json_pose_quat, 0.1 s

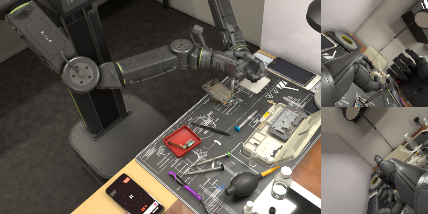R 566 206 159, 40 91 -5, 92 -40 0, 0, tips 46 84 65, 19 39 47, 4 38 45, -11 35 39, -24 37 53. L 573 180 89, 39 -92 0, -92 -39 0, 13, tips 14 -22 91, 14 -57 91, 5 -36 63, -8 -34 56, -18 -33 50. Base. Camera 937 -415 763, -53 39 -75, 69 72 -11
{"right": {"position": [0.566, 0.206, 0.159], "rotation": [0.376, -0.606, -0.397, -0.577], "gripper": 0.000, "thumb": [0.046, 0.084, 0.065], "index": [0.019, 0.039, 0.047], "middle": [0.004, 0.038, 0.045], "ring": [-0.011, 0.035, 0.039], "little": [-0.024, 0.037, 0.053]}, "left": {"position": [0.573, 0.180, 0.089], "rotation": [0.390, 0.590, -0.391, 0.589], "gripper": 0.013, "thumb": [0.014, -0.022, 0.091], "index": [0.014, -0.057, 0.091], "middle": [0.005, -0.036, 0.063], "ring": [-0.008, -0.034, 0.056], "little": [-0.018, -0.033, 0.050]}, "base": [0.000, 0.000, 0.000]}

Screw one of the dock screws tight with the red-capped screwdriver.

{"right": {"rotation": [0.377, -0.606, -0.397, -0.578], "index": [0.020, 0.041, 0.047], "middle": [0.004, 0.040, 0.044], "ring": [-0.011, 0.037, 0.039]}, "left": {"position": [0.593, 0.176, 0.089], "rotation": [0.338, 0.619, -0.337, 0.623], "gripper": 0.012, "index": [0.014, -0.058, 0.092], "middle": [0.005, -0.036, 0.062], "ring": [-0.008, -0.034, 0.055], "little": [-0.017, -0.033, 0.050]}}
